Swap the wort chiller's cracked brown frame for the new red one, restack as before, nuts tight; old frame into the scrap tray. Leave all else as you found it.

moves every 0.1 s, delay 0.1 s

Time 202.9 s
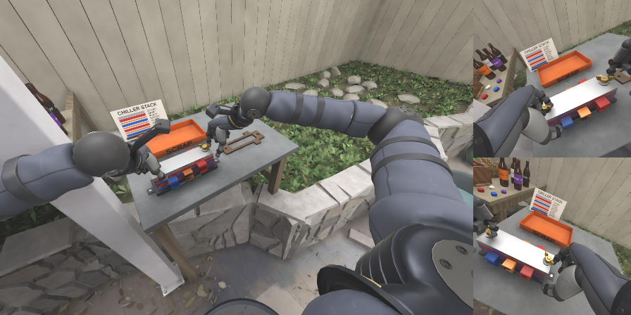C543 R482591359476596484443499582024t515522625i513579626m506543574r490540566l478539559e588554334 L447592334524596518558500419024t515479624i516423626m506456574r490460566l479461559e383555260

R488500487i501490499 L487501487i500508499
R483499491i502491499 L483500492i499507499
R481499497i501496500 L482500498
R482499504i501499500e486497507 L483501505i498501500
R486500510i501502501e487497506 L486501511i498498500
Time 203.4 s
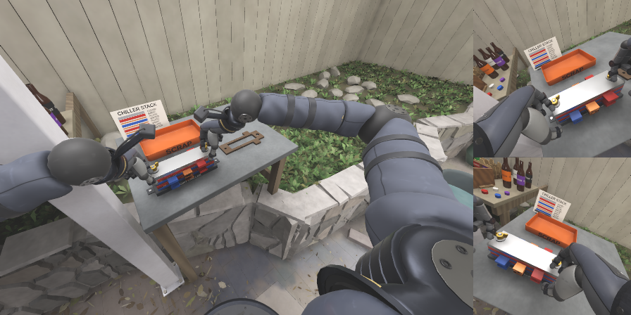C543 R476591357476596484443500582018t515522625i515567625m506543574r490540566l478539559e582553338 L440591332524596517558500418018t515479624i516434624m506456574r490460566l479461559e379555255

R493500515i500504501e492499504 L493501515i498495501
R499500517i500505501e497501502 L499500516i498494501
R505500516i499506501e503500500 L506500515i499493501
R510500514i499507501e507500498 L512500512i499493501
R516501509e513501495 L516500507
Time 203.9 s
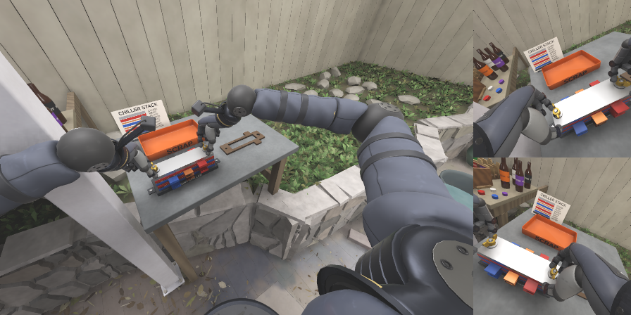C543 R476591364476596483442500582020t515522625i516571626m506543574r490540566l478539559e582553338 L441592339524596517558500419021t515478624i514428625m506456574r490460566l479461559e382555259

R518501503i499504500e516501494 L518500502i500496500
R517501496e515500493 L517500495
R514501490i499499499e514499493 L514501489i501502500
R508501486i499496499 L508501485i502505500e497497497
R502501484i499493499 L502501483i502507500
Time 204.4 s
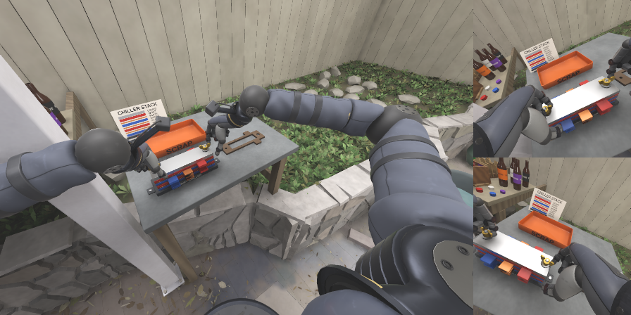C543 R483591361476596484442499582024t515522625i514579626m506543574r490540566l478539559e588553334 L447591336524596517558500419025t515478624i514420626m506456574r490460566l479461559e384554261

R495501484i500492499 L495501484i501509499
R490500485i501491499 L489501486i500509499
R485499489i501491499 L484500491i499507499
R482499495i501494500 L482500496i499505499
R482499503 L482501503
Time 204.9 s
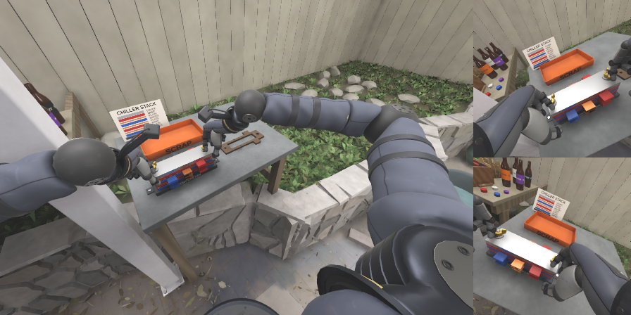C543 R478591356476596484443500582019t515522625i515569624m506543574r490540566l478539559e584553336 L442591331524596517558501418019t515479624i516432625m506456574r490460566l479461559e379554255

R484500509 L485501510i498499500
R490500513i501503501 L490501514i498496501
R495500514i500505501 L496501515i498494501
R500500513i500507501 L501500513i499493501
R504500511i499508501 L505499511i499493501
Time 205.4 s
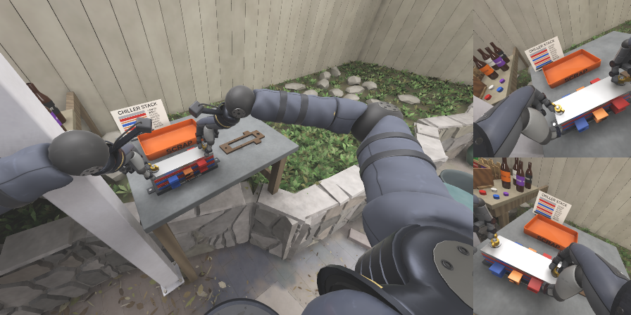C543 R474590361476596483442500582018t515522625i516567625m506543574r490540566l478539559e580553338 L439591337524596517558500419019t515478624i515431625m506456574r490460566l479461559e380555256

R505500509i499508501 L506499508
R505500507 L506499505i500495501
R504500504i499504500 L504499503i500496501
Ri499503500
Li501499500
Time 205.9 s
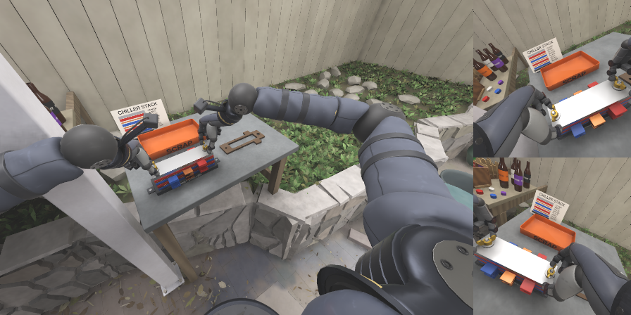C543 R476590364476596483442500582022t515522625i516574626m506543574r490540566l478539559e581553338 L441591339524596517558500419023t515478624i514425626m506456574r490460566l479461559e382555259

Li501501500
Ri498500500
L501500500i501502499
R503500502i499499500 L503500501i501502499
R506500503 L507500503i501503499
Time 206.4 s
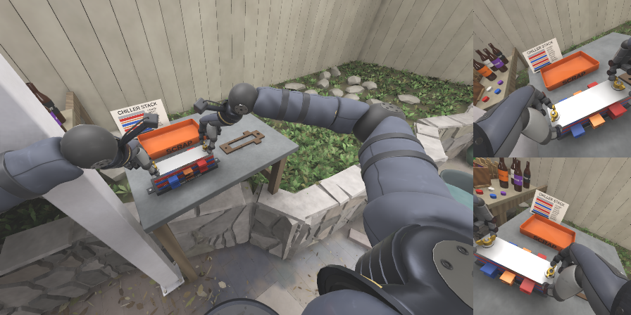C543 R476590364476596483442500582022t515522625i515574626m506543574r490540566l478539559e582553338 L441591339524596517558500419023t515478624i515425625m506456574r490460566l479461559e382555259

R509501502i499499499 L510500502
R511501500i499498499 L511500500i501503500e504495506
R510500499 L510500498i501503500e503495504
R509500498e507496497 L509500497i501504500e502499503
R507500497i499496500 L508500496i502505500
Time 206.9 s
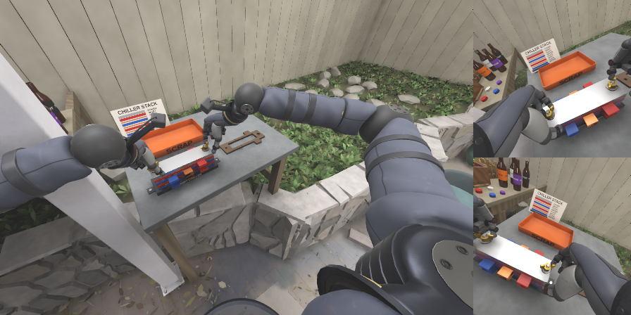C543 R480591364476596483442500582023t515522625i515576625m506543574r490540566l478539559e585553336 L445591339524596517559500419023t515478624i514424626m506456574r490460566l479461559e384554261

R506500497i500494500 L507500496i502507499
Ri500492499 Li502508499
Ri500490499 Li501509499
Ri500490499 Li501510499
Ri500489499
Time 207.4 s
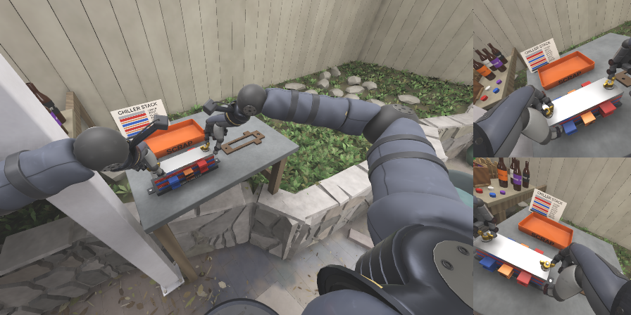C543 R481591363476596484442499582023t515522625i515577626m506543574r490540566l478539559e586553335 L446591338524596517559500419023t515479624i515424626m506456574r490460566l479461559e384554261

Li501511499
Ri500488498
Ri501488498 Li501511498
Li502512498
Ri501488498
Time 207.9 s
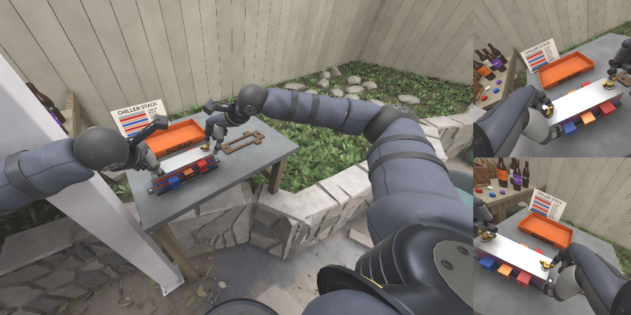C543 R481591363476596484442499582022t515522625i515575626m506543574r490540566l478539559e586553335 L446591338524596517559500419022t515479624i515426625m506456574r490460566l479461559e384554261

hold
Ri501488498 Li501512498
Ri501487497
hold
hold
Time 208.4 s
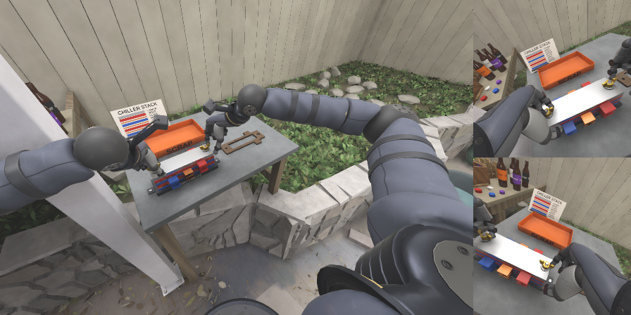C543 R481591363476596484442500582021t515522625i515573625m506543574r490540566l478539559e586553335 L446592338524596517559500419022t515479624i515427625m506456574r490460566l479461559e384554261

hold
R497499500t500495499i500493498 L498499501
R491498503t500487500i500502500 L492498504i502512498
R489492504t500484500i500512501 L490492505
R491486506i500517501 L491484503i501506499
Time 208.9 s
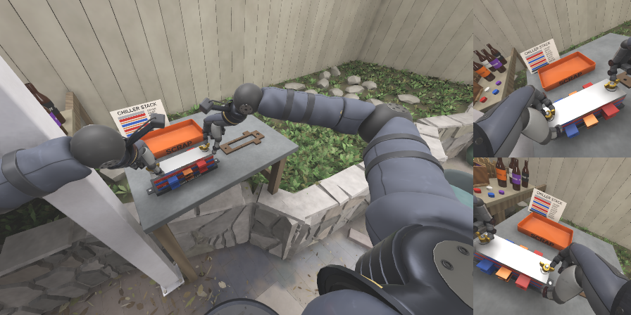C543 R477590365476596483442500582034t515510625i515575625m506543574r490540566l478539559e582553337 L442590340524596517558500419017t515479624i516436624m506456574r490460566l479461559e383554260

R505487514502500498500i500513500 L497476497i500501500
R521492524503500496500i500507500 L504471489500502501500i498492501
R533498533503500496500 L513474475500504501500i498490501
R537504538503500496500 L519480463500505500500i499492501e495485491
R537507540504500495500e514501493 L520485457500505500500
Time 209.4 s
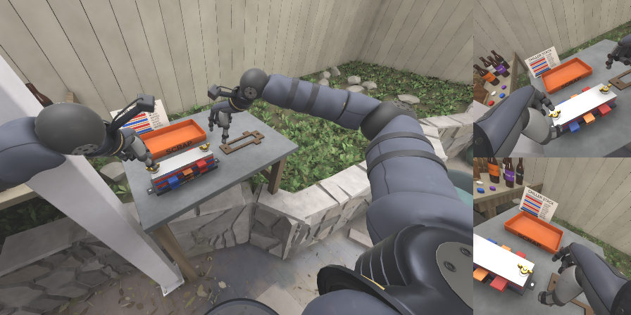C543 R489587379482598488442500582046t515504625i515589625m506543574r490540566l478539559e586552335 L446578331524596516554501416021t515478624i515429625m506456574r490460566l479461559e381547258

R537508539504500495500e511499494 L521485456500505500500
R536511538504500495500 L521485457499505500500
R534517536504500496500 L520487460499505500500
R525527526504500496500 L516489468499505500500
R515536515504500495500 L511493478
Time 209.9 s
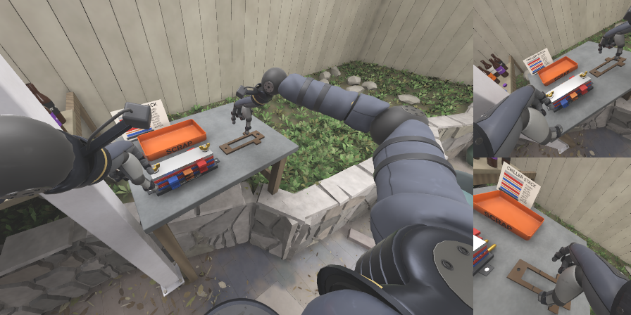C543 R507596399490599494442499582046t515504625i515589626m506543574r490540566l478539559e590554333 L457570309525596514546501411021t515478624i515428625m506456574r490460566l479461559e381541256

R505533506504500495500 L505496489499502499500
R500525502504500496500
R499513500
R500504499501500499500 L500500500500500500500
hold
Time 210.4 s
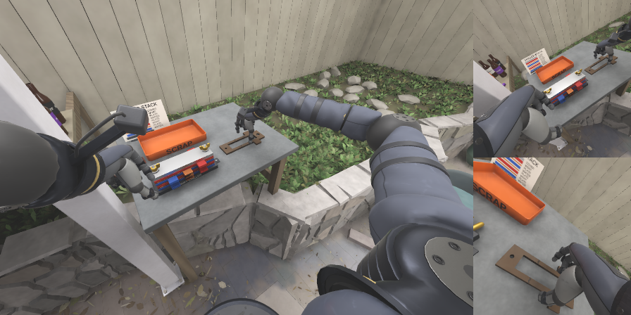C543 R509607401496600499442498581046t515504625i515589626m506543574r490540566l478539559e590557333 L458569307526596513545500411021t515478624i515428625m506456574r490460566l479461559e381540255

hold
hold
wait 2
R499506500t500502500i500498500
R499513500499500499500t501508500i501493500m500500498r500501499l500501499
R499514499t500503500i500498500m501500500r499500500l501500500
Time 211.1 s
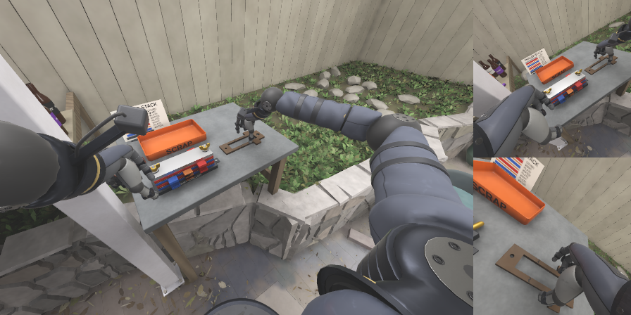C543 R508608401496600499442498581045t515506625i515588626m506543574r490540566l478539559e589558334 L458569307526596513545500411021t515478624i515428625m506456574r490460566l479461559e381540256

R499509500t500499500i500501500m500500501r500500501
R500505500m500500501r500500501l500500501 L500500499
hold
hold
hold
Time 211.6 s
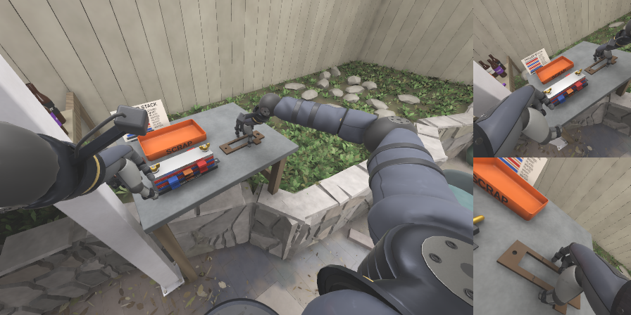C543 R508612401497600499442499581043t515507625i515587626m506543574r490540566l478539560e589559334 L458569307526596513545500411021t515478624i515428625m506456574r490460566l479461559e381540255

hold
hold
R501501500
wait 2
Rt500503500i500496500
Rt500511500i500489500
Ri500489500
Rt500510500i500490500
Rt500501500i500498500
Rt500506499i501493499m500500497r500500498l501500498
Rt500509499i501491499r500500497
Rm500500497r500500497l501500497
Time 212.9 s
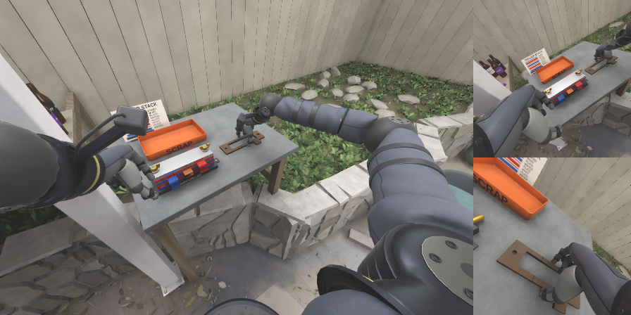C543 R508612401497600499442499581036t515511624i515580625m506544573r490540565l479539559e589559334 L458569307526596513545500411021t515478624i515428625m506456574r490460566l479461559e381540255

R500500500t500512499i501489499m500500497r500500497e502496499
R500494500m500500497r500500497l501500497
R500486500
R500475500t501511499m500500497r500500497l500500498
R499466500m500500497l500500498
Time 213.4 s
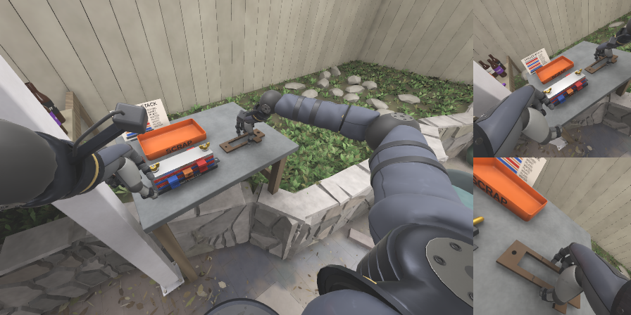C543 R509608400497600498442500581035t515512624i515580625m506544568r490540561l480539555e589556334 L458569306526596513545500411021t515478624i515428625m506456574r490460566l479461559e381540255

R493461500
R485462500m500500497r500501498l500501498
R471474500
R457486501e467492514
R449496501m500501499r499501499l500501499e461493514
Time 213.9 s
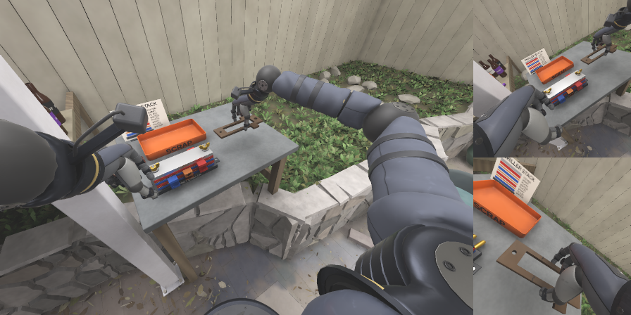C543 R499591401497600498442499581035t515512624i515580625m506544564r491541558l479540552e579551338 L458569307526596513545500411021t515478624i515428625m506456574r490460566l479461559e381539255

R448500502e457494513
R448501501
R448500501r500501499l500501499
R448501501
R448501501
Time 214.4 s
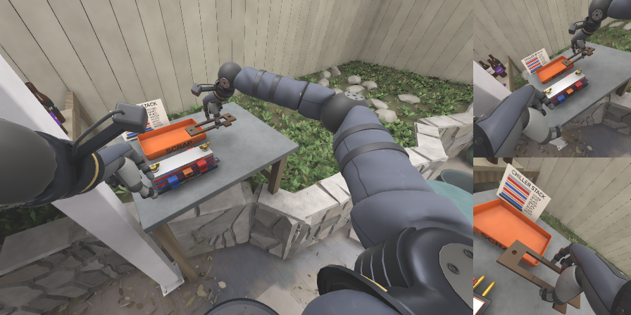C543 R471591401497600498442500581035t515512624i515580625m506545563r490542556l478542551e554549343 L458569307526596513545500411021t515478624i515428625m506456574r490460566l479461559e381539255

R448501501
R449502501
R452501501e447497491
R457502501
R470506501
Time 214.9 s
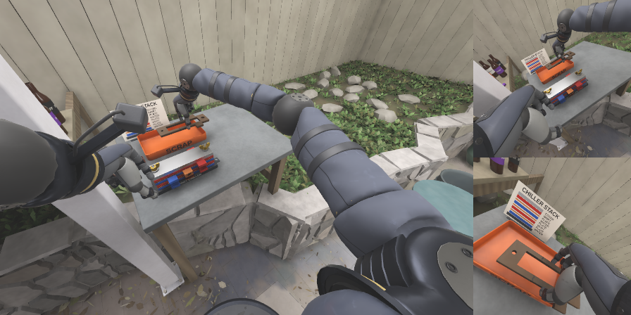C543 R444592402497600498442500581035t515512624i515580625m506545563r490542556l478542551e526550339 L458569307526596513545500411021t515478624i515428625m506456574r490460566l479461559e381540255

R484511500
R495507501
hold
hold
hold
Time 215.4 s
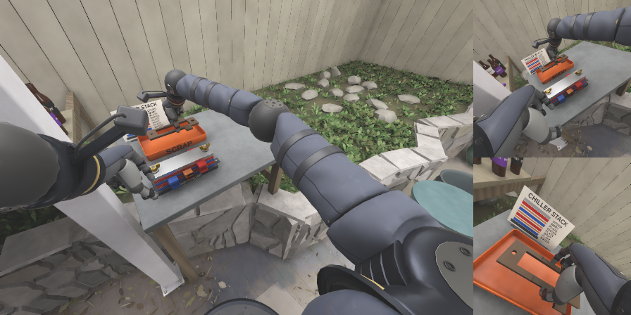C543 R438595402497600498442500581035t515512624i515580625m506545563r490542556l478542551e520551338 L458569307526596513545500411021t515478624i515428625m506456574r490460566l479461559e381540255

hold
hold
hold
R499507499500501500500
R498516499
R498525499
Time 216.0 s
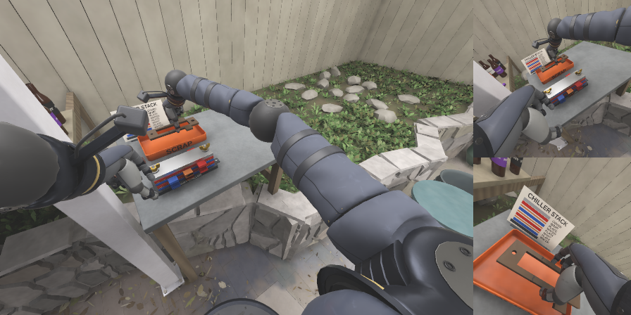C543 R437597402497600499443499582035t515512624i515580625m506545563r490542556l478542551e520553338 L458569307526596513545500411021t515478624i515428625m506456574r490460566l479461559e381540255

R500528500
R500523500
R500517500
R500511499
R500508499
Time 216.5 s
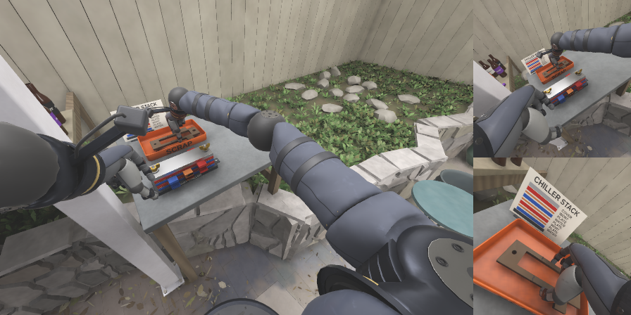C543 R437609402497600498443500582035t515512624i515580625m506545563r490542556l478542551e519559337 L458569307526596513545500411021t515478624i515428625m506456574r490460566l479461559e381540255

R500504500
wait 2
Rt501508499i501492499r500501500
R500499500t500503500i500497500r500501500
Rt500499500i500501500r500499500
R500497500t500498500i500502500r500499500
R500488499t500497500i500503500
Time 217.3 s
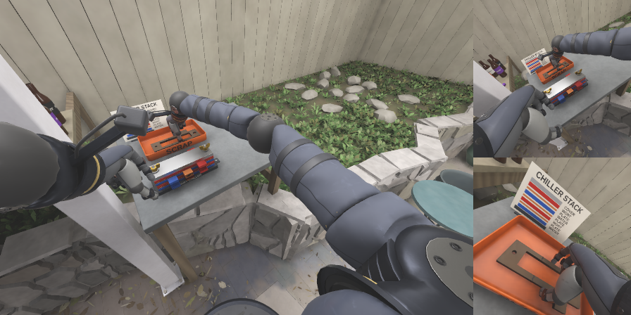C543 R437611402497600499443500582037t515510624i515581625m506545563r490542556l478542551e519559337 L458569307526596513545500411021t515478624i515428625m506456574r490460566l479461559e381540255

R501477499t500496500i500504500
R501464500t500495500i500507500m500499505r500499504l500498503e502480502
R502456500m500500506l500499503e503475500
R509451499m500500506r500499507l501498506e510474503
R518453498m500500506l501499503
